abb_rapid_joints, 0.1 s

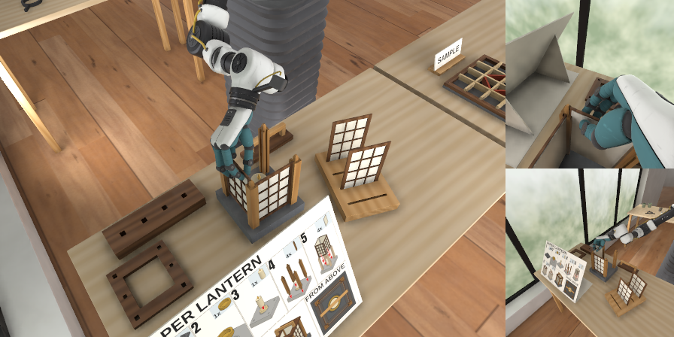R joints 22 42 84 -3 -76 94, 520 -620 214, 50 -12 -86, -2 -99 13, 3, tips 17 41 122, 21 60 124, 3 57 122, -10 41 66, -21 39 59. Torso joints 367. Base. Camera 896 -908 833, -47 39 -79, 67 74 -3
MoveAbsJ [22.3,42.1,83.8,-2.6,-75.7,94.5], vmax, fine, tool0;
g_MoveTo 2.6;
Set_thumb [16.7,40.8,122.1];
Set_index [21.5,59.7,123.6];
Set_middle [3.0,57.2,122.2];
Set_ring [-9.9,40.5,65.9];
Set_little [-21.0,39.4,59.2];
Set_torso [367.5];
Set_base [0.0,0.0,0.0];

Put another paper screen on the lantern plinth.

MoveAbsJ [25.6,42.0,85.9,-1.8,-80.7,89.4], vmax, fine, tool0;
g_MoveTo 3.8;
Set_thumb [16.8,40.2,122.0];
Set_index [21.6,60.4,123.5];
Set_middle [2.9,57.9,122.0];
Set_ring [-10.1,40.5,65.2];
Set_little [-21.2,39.5,59.4];
